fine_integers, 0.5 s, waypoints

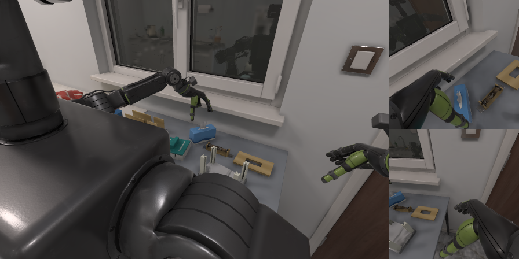R 437 -427 204, 13 56 -82, 98 -22 1, 96, tips 15 -12 123, 21 106 124, 4 106 125, -13 107 122, -28 104 102. L 648 43 157, -5 -27 -96, -94 35 -5, 96, tips 15 12 123, 24 -106 124, 6 -106 125, -10 -40 66, -21 -39 59. Base. Camera -67 -248 541, 78 35 -52, 43 -90 3
43682,-42721,20396,-20969,-16772,-6702,9600,1495,-1207,12305,2111,10568,12423,395,10635,12531,-1255,10671,12162,-2815,10438,10221,64795,4306,15721,16661,-24099,2941,9600,1485,1212,12273,2389,-10611,12417,606,-10630,12488,-980,-4031,6606,-2118,-3855,5939,0,0,0

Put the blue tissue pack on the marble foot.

43687,-42747,20394,-20973,-16766,-6709,9600,1492,-1200,12307,2112,10562,12425,393,10631,12533,-1256,10666,12164,-2815,10434,10224,66345,3788,15526,22286,-18580,5148,9600,1490,1161,12280,2393,-10612,12431,601,-10634,12483,-985,-4058,6575,-2173,-3894,6025,0,-1,0
